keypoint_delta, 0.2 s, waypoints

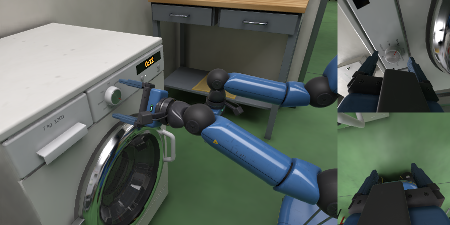R 155 607 762, 0 100 0, 47 0 88, 94. L -137 344 583, -88 0 47, -23 86 -45, 84. Camera 1118, -2 56 83, 100 3 0

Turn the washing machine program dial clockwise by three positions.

R500500500 L539499479500506498503496503
